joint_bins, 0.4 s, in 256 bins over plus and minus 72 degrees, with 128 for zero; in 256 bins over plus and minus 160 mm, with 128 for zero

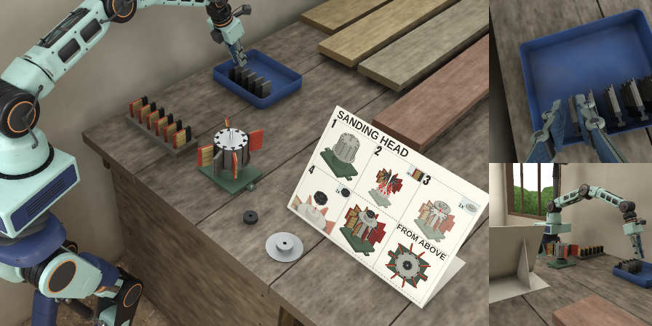R joints 3 67 -15 46 16 45 1, 809 -137 98, 39 -10 -92, -29 -96 -2, 18. Torso joints 364. Base. Camera -578 -928 1105, 65 35 -68, 50 -87 3

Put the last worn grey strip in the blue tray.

113 110 104 157 132 128 163 48 128 128 128 128
